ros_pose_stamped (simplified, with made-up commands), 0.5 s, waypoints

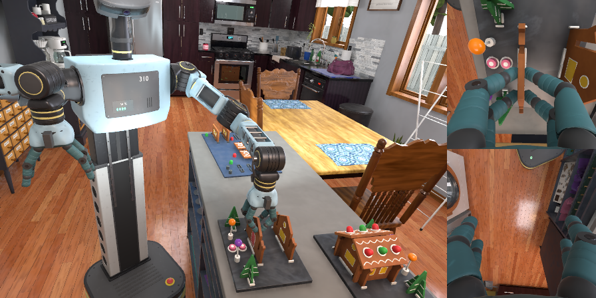R 332 -291 290, 0 0 -100, 36 93 0, 112, tips 19 -66 131, 19 66 131, -19 66 131, -19 -66 131. L 605 137 106, -1 -1 -100, 50 86 -1, 2, tips 19 9 130, 19 -10 130, -19 -9 131, -19 9 131. Base. Camera 989 -397 653, -65 62 -43, 66 74 8
right_pose: {position: {x: 0.3317, y: -0.2910, z: 0.2898}, orientation: {x: -0.181, y: -0.983, z: 0.000, w: 0.002}}
right_gripper: {position: 0.1117}
right_thumb: {thumb_x: 0.0186, thumb_y: -0.0659, thumb_z: 0.1311}
right_index: {index_x: 0.0186, index_y: 0.0658, index_z: 0.1312}
right_middle: {middle_x: -0.0186, middle_y: 0.0658, middle_z: 0.1312}
right_ring: {ring_x: -0.0186, ring_y: -0.0658, ring_z: 0.1312}
left_pose: {position: {x: 0.6047, y: 0.1366, z: 0.1063}, orientation: {x: -0.261, y: -0.965, z: 0.006, w: 0.005}}
left_gripper: {position: 0.0022}
left_thumb: {thumb_x: 0.0186, thumb_y: 0.0088, thumb_z: 0.1299}
left_index: {index_x: 0.0186, index_y: -0.0096, index_z: 0.1303}
left_middle: {middle_x: -0.0186, middle_y: -0.0094, middle_z: 0.1306}
left_ring: {ring_x: -0.0186, ring_y: 0.0089, ring_z: 0.1307}
base: {forward: 0.0000, left: 0.0000, turn_left: 0.000}

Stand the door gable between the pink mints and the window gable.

right_pose: {position: {x: 0.3318, y: -0.2908, z: 0.2898}, orientation: {x: -0.181, y: -0.983, z: 0.000, w: 0.001}}
right_index: {index_x: 0.0186, index_y: 0.0657, index_z: 0.1312}
right_middle: {middle_x: -0.0186, middle_y: 0.0657, middle_z: 0.1312}
right_ring: {ring_x: -0.0186, ring_y: -0.0657, ring_z: 0.1312}
left_pose: {position: {x: 0.6026, y: 0.1381, z: 0.0989}, orientation: {x: -0.261, y: -0.965, z: 0.008, w: -0.003}}
left_gripper: {position: 0.0006}
left_thumb: {thumb_x: 0.0186, thumb_y: -0.0022, thumb_z: 0.1249}
left_index: {index_x: 0.0186, index_y: 0.0111, index_z: 0.1192}
left_middle: {middle_x: -0.0186, middle_y: 0.0135, middle_z: 0.1177}
left_ring: {ring_x: -0.0186, ring_y: -0.0129, ring_z: 0.1190}
